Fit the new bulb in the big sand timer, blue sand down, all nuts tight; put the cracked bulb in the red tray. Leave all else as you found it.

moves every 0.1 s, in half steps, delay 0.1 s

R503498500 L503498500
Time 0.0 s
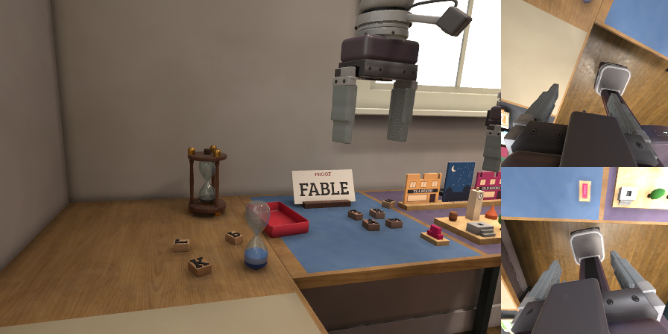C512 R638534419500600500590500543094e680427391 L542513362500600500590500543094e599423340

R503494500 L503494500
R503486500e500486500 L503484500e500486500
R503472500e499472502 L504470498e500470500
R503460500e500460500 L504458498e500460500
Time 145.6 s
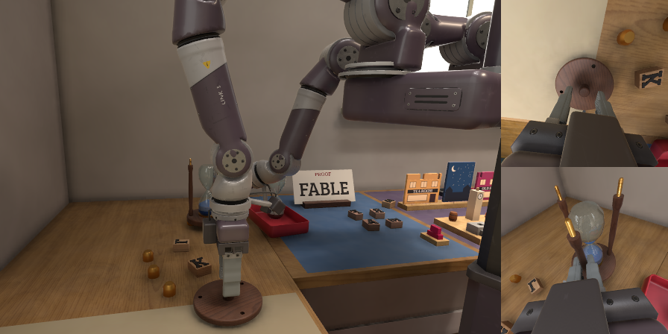C512 R478568467424550541547500588012e553476444 L492584380500600500481500598046e482458377

L503520500
L503510500
hold
hold
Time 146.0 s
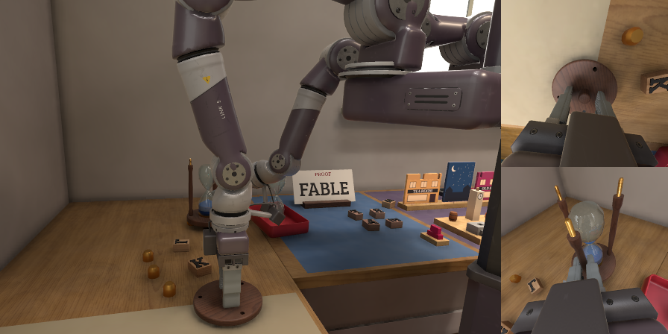C512 R478568467424550541547500588012e553476444 L492587380500600500481500598046e482461377

L502498501500500500460
L502498501500500500460
L500500500500500500473
hold
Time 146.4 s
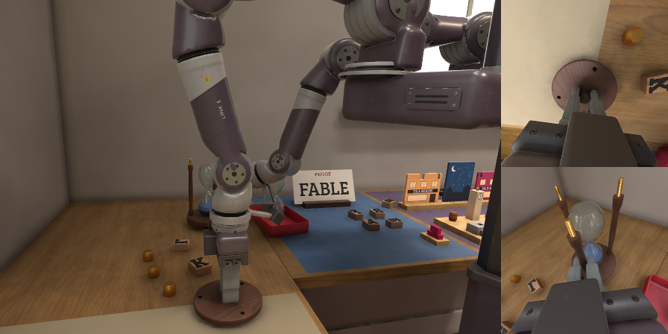C512 R478568467424550541547500588012e553476444 L492587380500600500481500598021e482461377

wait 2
L500488500
L500476503
L500456510500506500500
L497438523500514500500
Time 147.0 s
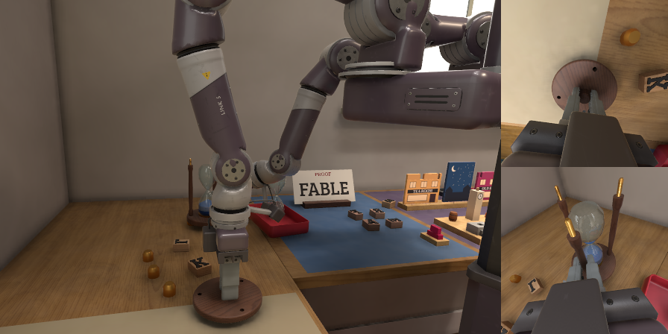C512 R478568467424550541548500588012e553476444 L492584380500600500482500598021e482456378

L490424550500528500500
L484418574500542500500
L481414588500552500500
L480412593501554498500
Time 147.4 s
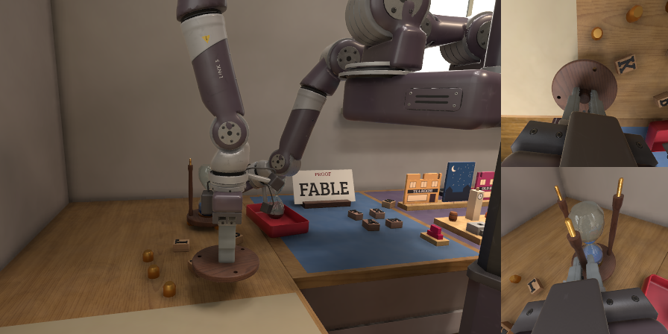C512 R478568467424550542548500588012e553476444 L490568392500600500506500600021e484438394

L478412591501554498500
L480414590501554498500
L482426577500546500500
L486440562502538501500
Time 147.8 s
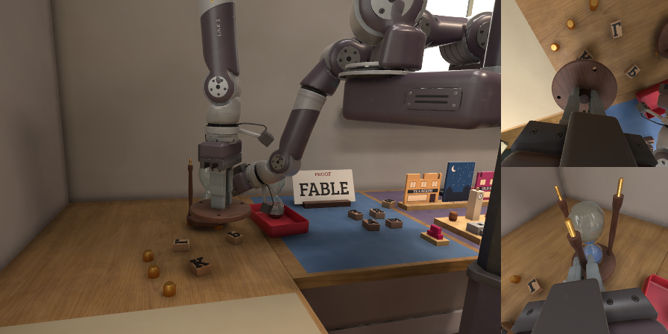C512 R478568467424549542548500588012e553476444 L485549411500600500543500590021e494421409

L489446557500536500500
L486440572501540498500
L481432591501550498500
L477432603502556501500
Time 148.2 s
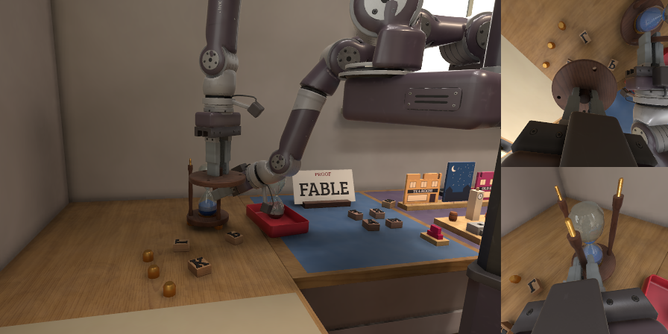C512 R478568467424549542548500588012e553476444 L482537425501600500568500574021e502412417

L474438613502558501500
L475454616501556498500
L473468622503556500500
L473486622502556501500
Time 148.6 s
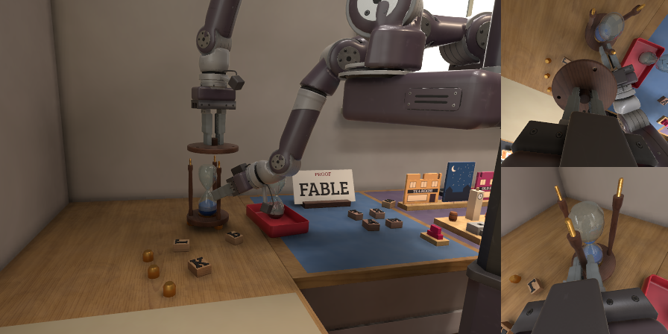C512 R478568467424550542548500588012e553476444 L477526449501600499592500539021e507410427

L475502619502556501500
L479518600503552500500
L486532572504546501500
L493532540503532502500
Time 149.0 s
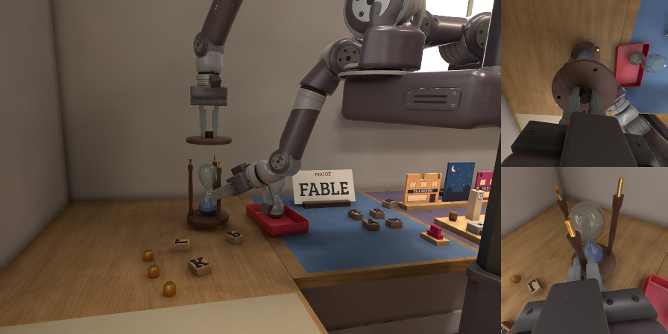C512 R478568467424550541548500588012e553476444 L472527472501600499600499501021e506421439

L499524514502518501500
L502514504502508501500
L502508501502504501500
L502502501500502500500
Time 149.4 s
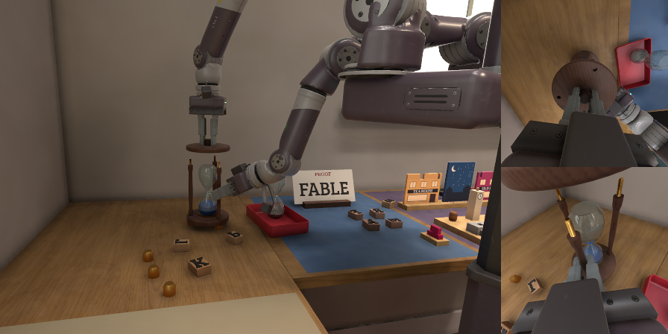C512 R478568467424550541548500588012e553476444 L472533475500600500599500488021e505424440

hold
hold
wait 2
L503504500
L503510500
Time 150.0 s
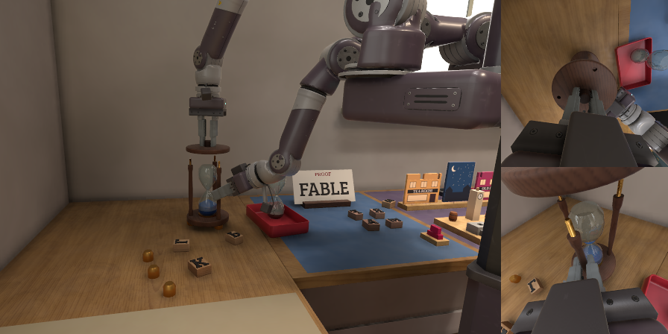C512 R478568467424550541548500588012e553476444 L472533475500600500599500488021e505425441

L502514497
L502516497
L503516500
L502512501
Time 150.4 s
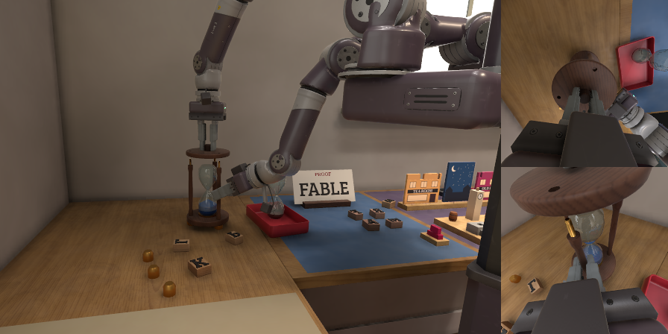C512 R478568467424550541548500588012e553476444 L472537475500600500599500488021e504428441

L503510500
L503508500
hold
L503500500
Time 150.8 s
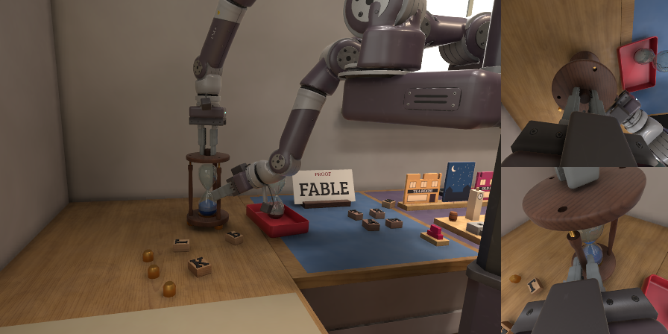C512 R478568467424550541548500588012e553476444 L472539475500600500599500488021e503429442

hold
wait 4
L503504500
L503512500
L503514500
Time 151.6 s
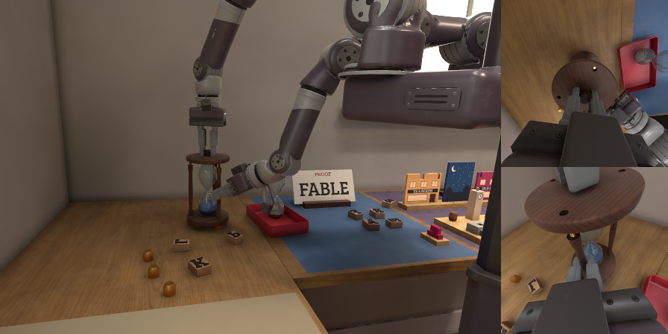C512 R478568467424550541547500588012e553476444 L472541475500600500599500488021e503430442

L503512500
L503506500
L503502500
hold
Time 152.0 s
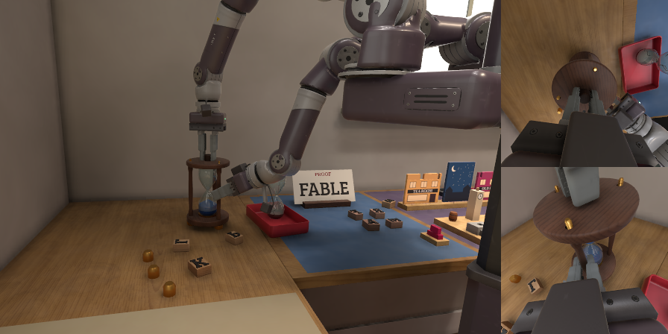C512 R478568467424550541548500588012e553476444 L472543475500600500599500488021e503432443

hold
L503500500500500500525
hold
hold
hold
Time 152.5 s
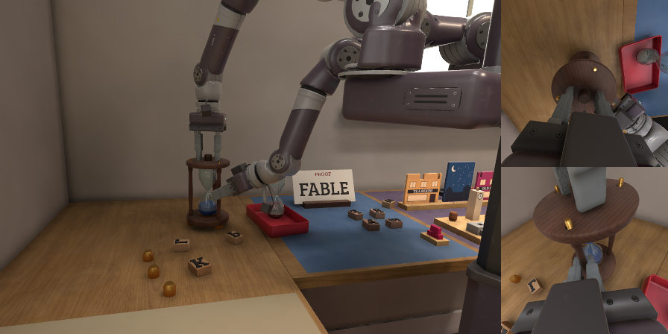C512 R478568467424550541547500588012e553476444 L472543475500600500599500488046e502432443

L502494501
L502484501
L500468497
L499450492500496500500
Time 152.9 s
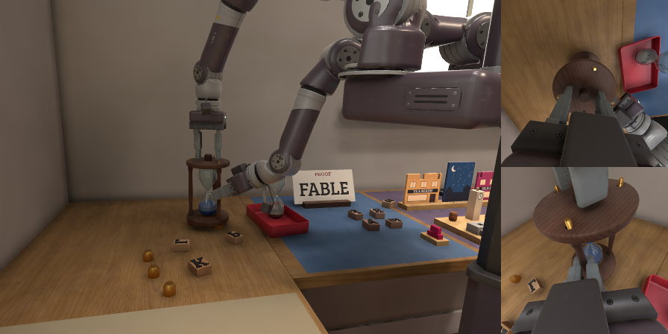C512 R478568467424550541547500588012e553476444 L472540475500600500599500488046e503430442

L489448474500486500500
L477464447500472500500
L465488423500458500500
L458510406500446500500
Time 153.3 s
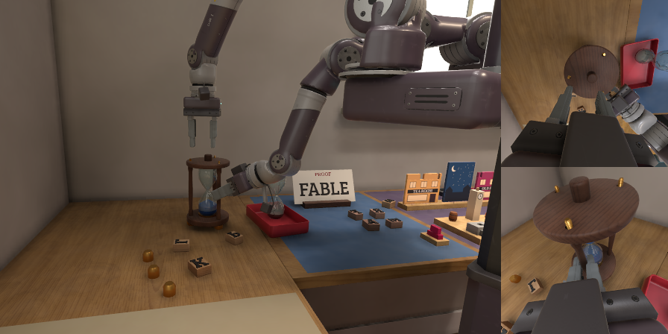C512 R478568467424550541547500588012e553476444 L466533464500600501600500508046e501423434

L458534400498440499500
L460558407498438499500
L464580418499438502500
L468592426499438502500
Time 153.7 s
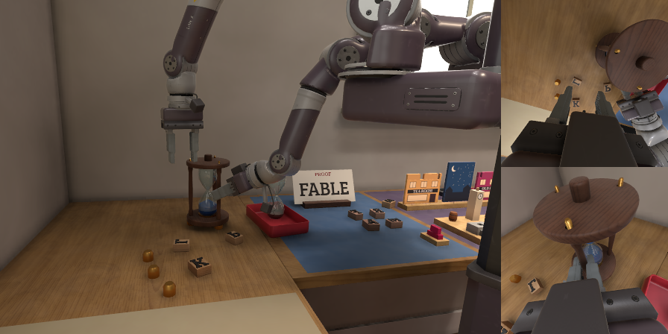C512 R478568467424550541547500588012e553476444 L457545445501600501586499551046e491430425

L471596433499440502500
L472598434499442502500
L474594435499444502500
L474592438499446502500
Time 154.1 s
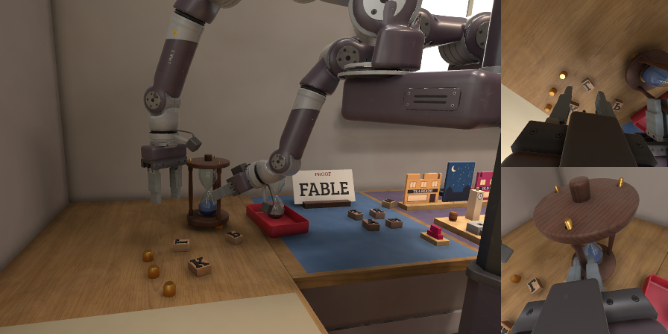C512 R478568467424550541547500588012e553476444 L450566430501600500556499583046e482447417

L477582445499452502500
L481566456500460503500
L487548468500470503500
L493530480499482502500
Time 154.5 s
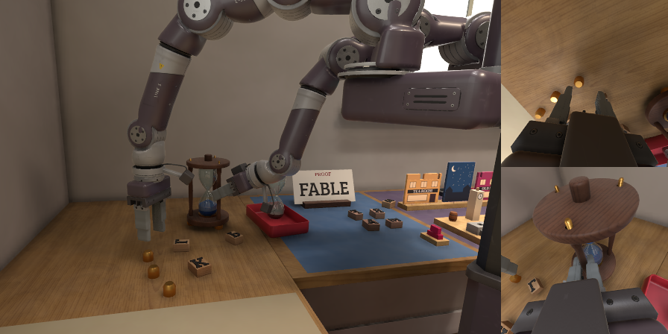C512 R478568467424550541547500588012e553476444 L445580421501600501529499596046e479462411

L496514492499492502500
L500504497499496502500
L501502498
hold
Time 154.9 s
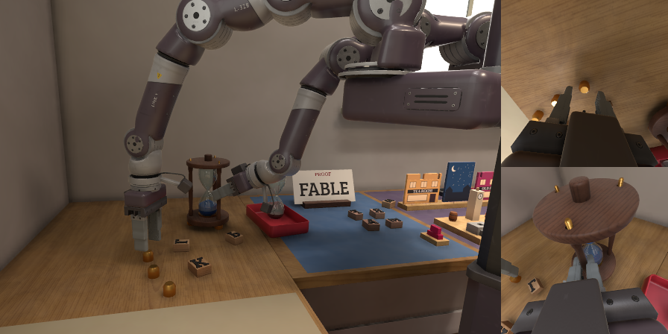C512 R478568467424550541547500588012e553476444 L444583419500600500524500597046e478465410

hold
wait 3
L502504501
L502514501
L503526500
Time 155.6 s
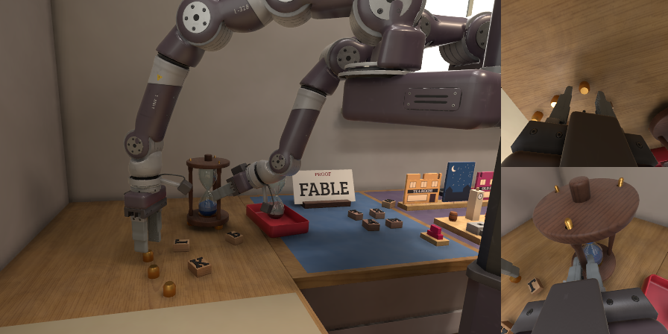C512 R478568467424550541547500588012e553476444 L444584419500600500525500597046e478467410

L501532498
L501526498
L502518501
L502508501
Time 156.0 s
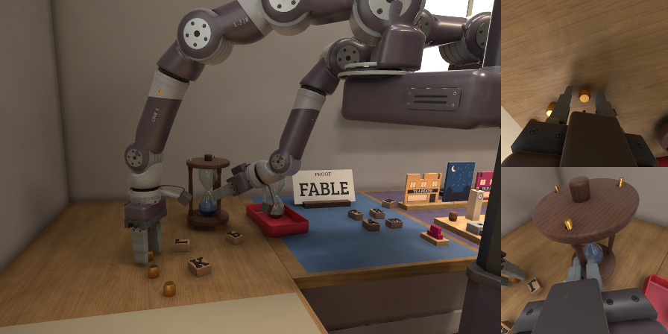C512 R478568467424550541547500588012e553476444 L444590419500600500525500597046e479473410

hold
hold
L500498500502500501475
hold
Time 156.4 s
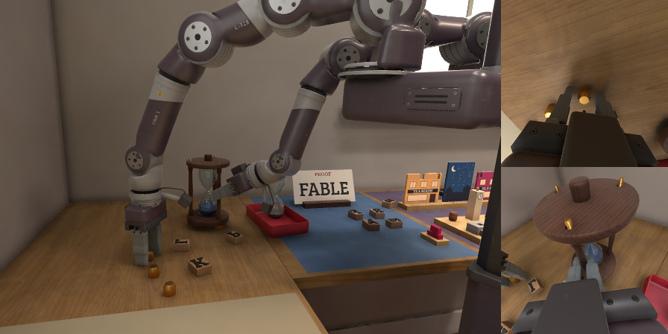C512 R478568467424550541547500588012e553476444 L444591419500600500525500597030e479473410

hold
L503498500
hold
L503498500500500500496
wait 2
L503488500
L503474502500498500500
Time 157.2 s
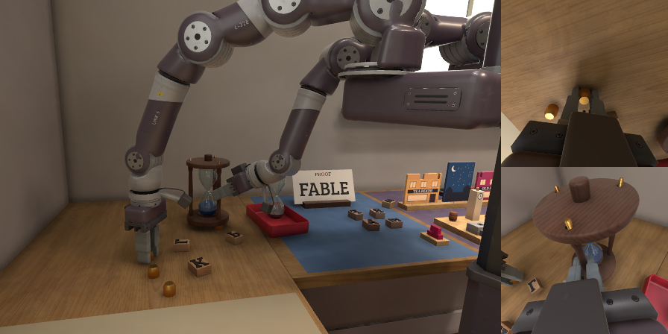C512 R478568467424550541547500588012e553476444 L444590419500600501524499597024e479473410

L502452507500490500500
L506434515498476499500
L510416530498452499500
L514402548501428498500
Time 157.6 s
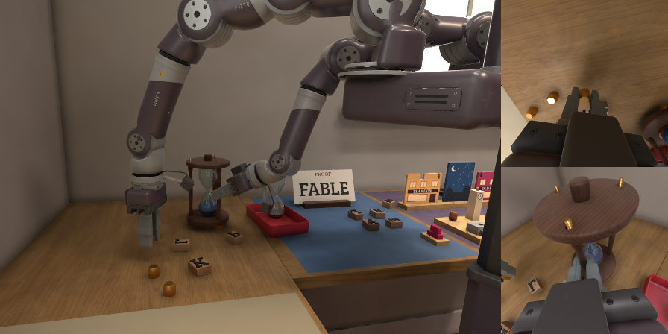C512 R478568467424550541548500588012e553476444 L445577423499600500505500600024e479459412

Re498502499 L517392558501412498500e515402534
L518388562501406498500
L517386563501404498500
L519388564500402497500
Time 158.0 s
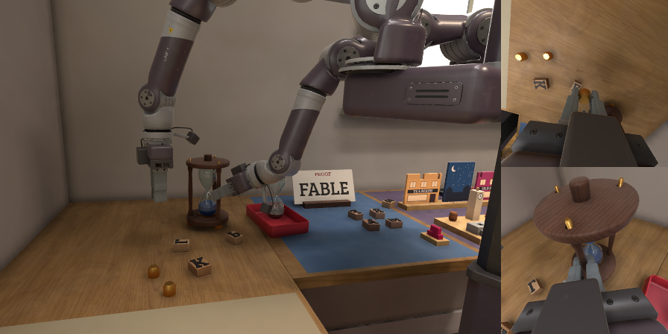C512 R478568467424549542548500588012e553476444 L449554435499600500441499581024e485438420

L521390569500400497500
L522394574501398498500
L523404583501396498500
L527418591501396498500
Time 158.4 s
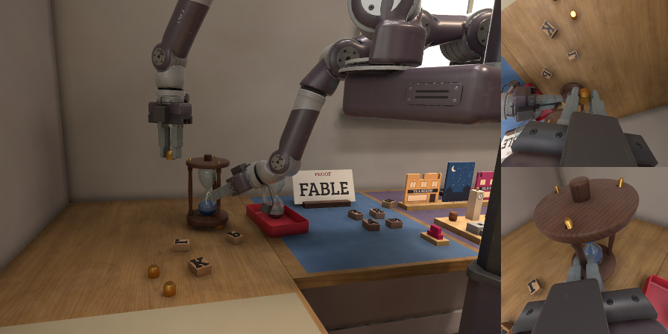C512 R478568467424549542548500588012e553476444 L453532451500600500402500519024e494423426

L528452596501404498500
L526486595501412498500
L523518573501422498500
L517534548502434501500
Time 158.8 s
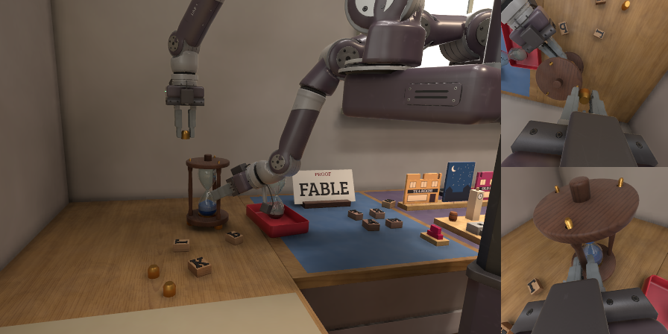C512 R478568467424549541548500588012e553476444 L458528469501600500411500454024e499424435

L509532522502456501500
L505522506502476501500
L504510501500488500500
L503504500
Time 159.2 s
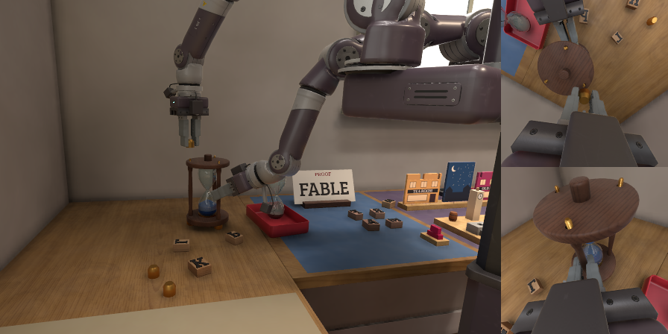C512 R478568467424550541547500588012e553476444 L460533472500600500424500435024e498429438

hold
hold
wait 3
L503506500
L503516502
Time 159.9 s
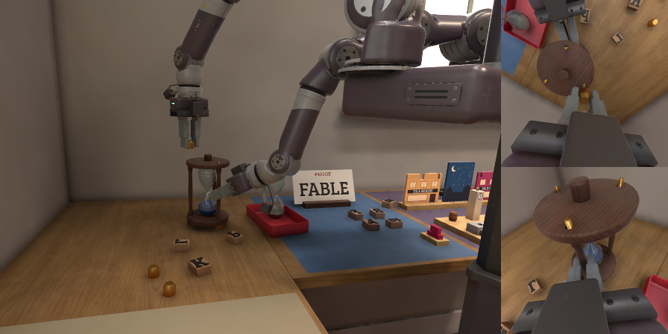C512 R478568467424550541547500588012e553476444 L459534472500600500424500435024e498430438

L503524502
L503526502502500501500
L503524500
L503516500
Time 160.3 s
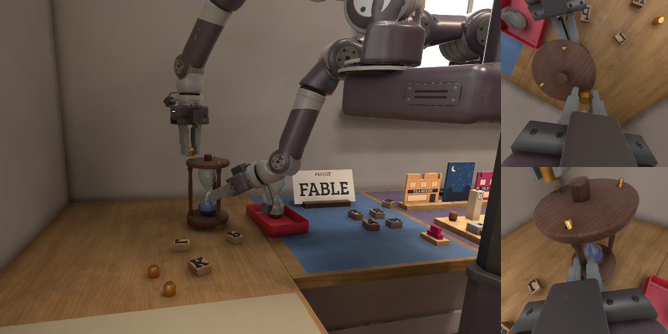C512 R478568467424550541547500588012e553476444 L459540472500600500424500435024e497434439

L503510500
L503508500
L503506500
hold
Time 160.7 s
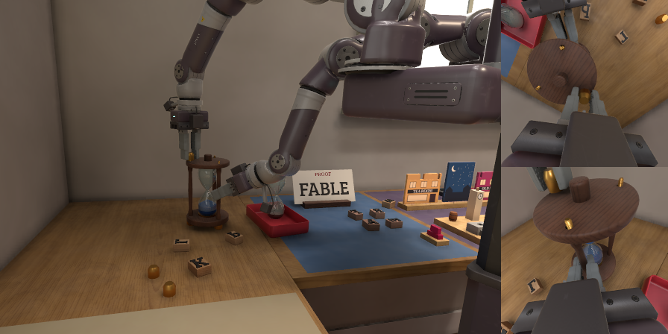C512 R478568467424550541547500588012e553476444 L459542472500600500424500435024e497435440

hold
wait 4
L503502500500550500500
L503502500500600500500
L503502500499618502500
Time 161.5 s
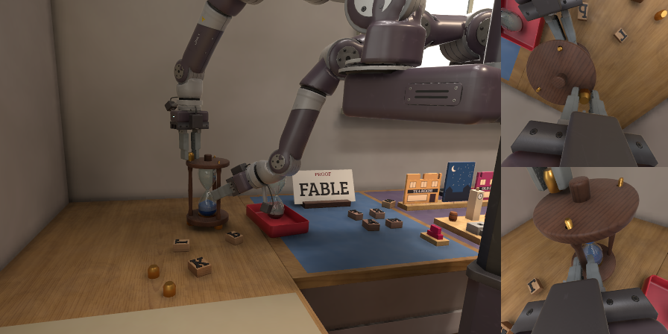C512 R478568467424550541547500588012e553476444 L459542472500600500410500456024e497436440

L503502500500620503500
L503502500502620501500
L503502500499622502500
L501502498499622502500
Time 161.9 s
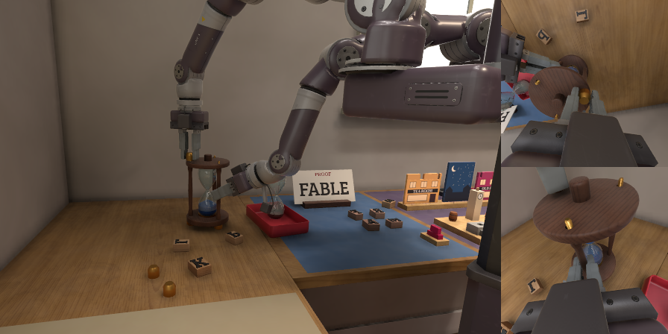C512 R478568467424550541547500588012e553476444 L459542472500600501409500541024e497436440

L500502500500622503500
L502502501500622503500
L502502501500622503500
L502502501500622503500
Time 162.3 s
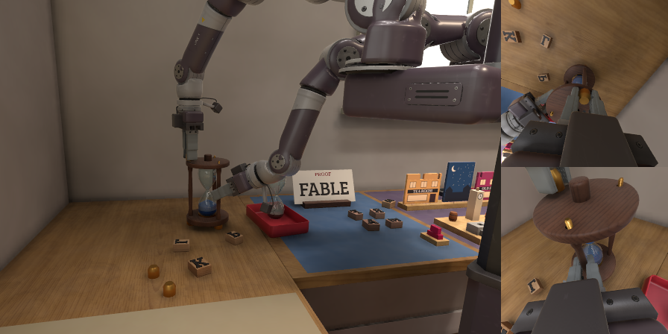C512 R478568467424550541547500588012e553476444 L459542472500600500475500597024e497436440

L502502501500622503500
L502502501502622501500
L502502501500620500500
L502502501499620502500
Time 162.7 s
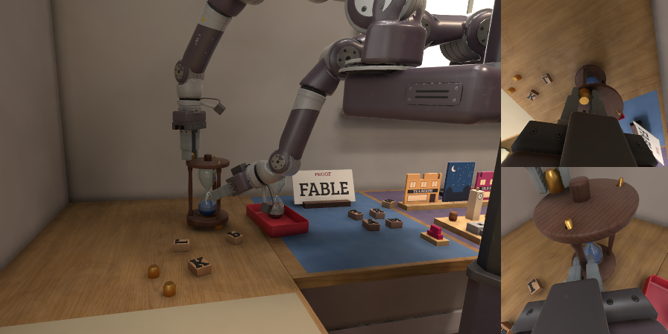C512 R478568467424550541547500588012e553476444 L459542472500600500561500579024e497436439

L503502502500622503500
L503502502500622503500
L503502502500624503500
L503502502499622502500
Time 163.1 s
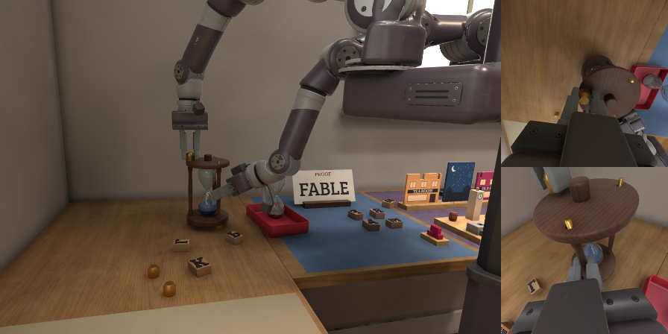C512 R478568467424550541548500588012e553476444 L459542472500600501600500502024e497436439

L503502502500620503500
L504502501500622503500
L504502501500622503500
L504502501500622503500
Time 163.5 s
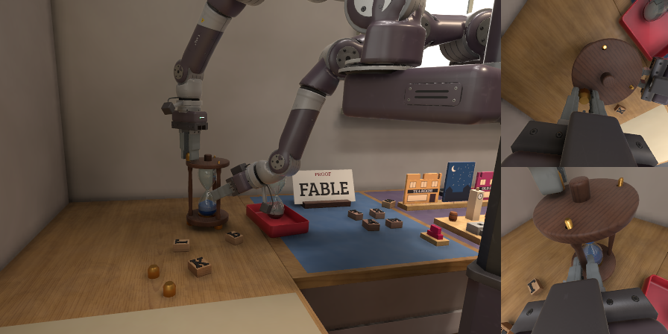C512 R478568467424550542548500588012e553476444 L459542472500600500564500423024e497436439

L504502501500622503500
L504502501502622501500
L504502501502614501500
L506502499502586501500
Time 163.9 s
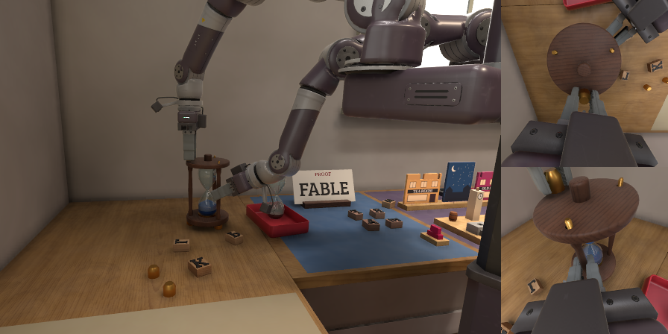C512 R478568467424550542548500588012e553476444 L459542472500600500481500402024e497436439

L506502499500554500512
L506502499500526500500
hold
hold
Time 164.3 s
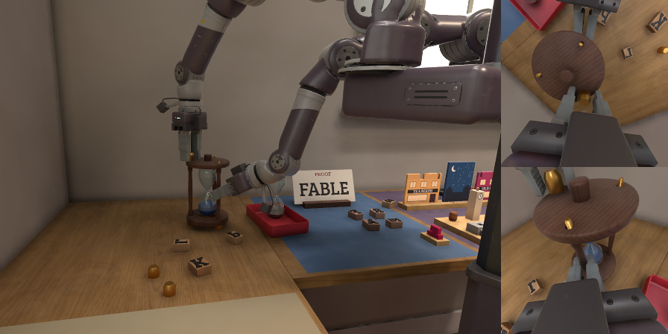C512 R478568467424550542548500588012e553476444 L460543472500600500448500414036e497436440

L503498500500492500500
L503498500500450500500
L502498501500406500500
L502498501501384498500
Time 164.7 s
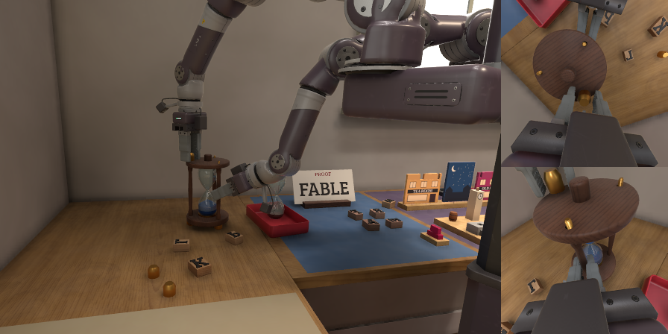C512 R478568467424550541548500588012e553476444 L460543472500600500471500404036e497436440

L503498500501380498500
L501496498500380500500
L503496500500380500500
L502498501500382500500
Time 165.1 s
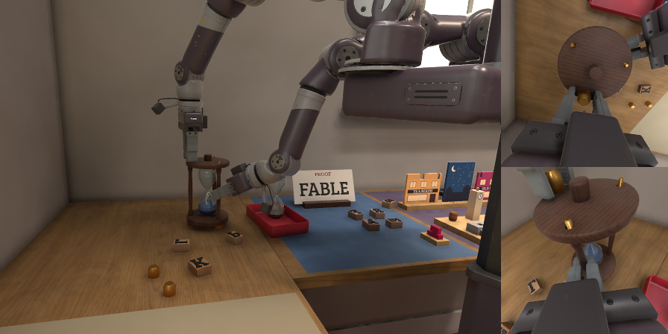C512 R478568467424550541548500588012e553476444 L459543472500600501557501418036e497436439

L502498501498380499500
L503498500500380497500
L503498500501380498500
L503498500500380500500
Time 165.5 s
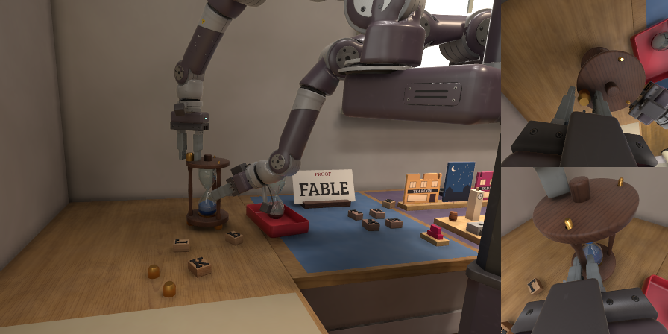C512 R478568467424550541547500588012e553476444 L459543473500600500600500493036e497437439

L503498500500382500500
L503498500500382500500
L503498500501380498500
L502496501501380498500
